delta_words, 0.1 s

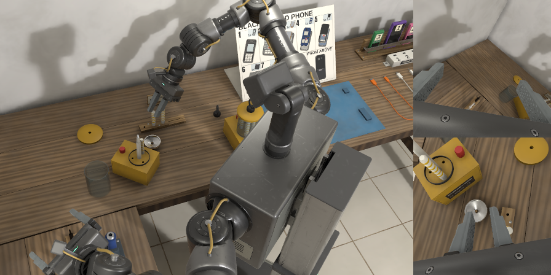R -95 1268 1156, -41 83 -39, -68 0 73, 24. L -261 992 528, -67 40 63, 60 -21 77, 110. Base. Camera 1405, 5 77 64, 100 -7 0

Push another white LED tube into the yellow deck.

R right 5 down 10 away 32 tipaway 3 cw 8 tipright 4 L right 0 B500500500
